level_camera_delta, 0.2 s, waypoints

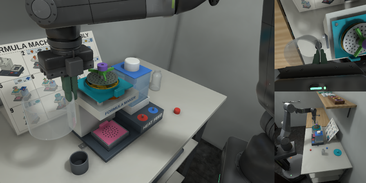R -143 285 403, -1 100 1, 74 0 68, 3. Base. Camera 516, 5 54 84, 100 -9 0

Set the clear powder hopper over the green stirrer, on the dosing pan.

R529454505499504499497 B500500500
